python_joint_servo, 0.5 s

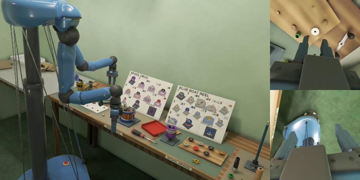R joints 35 -9 121 0 -112 -14, 316 -382 130, 0 0 -100, -36 -93 0, 94. L joints 23 23 75 0 -98 33, 537 404 96, 0 -1 -100, 82 -57 0, 32. Torso joints 749. Base. Camera -90 -1574 862, 37 85 -36, 93 -37 8
right.servo_j([0.616, -0.156, 2.110, -0.001, -1.954, -0.247])
right.gripper.move(0.094)
left.servo_j([0.393, 0.400, 1.306, 0.004, -1.711, 0.570])
left.gripper.move(0.032)
torso.move(0.749)
base.move(0.000, 0.000, 0.000)

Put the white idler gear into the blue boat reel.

left.servo_j([0.390, 0.407, 1.130, 0.001, -1.534, 0.642])
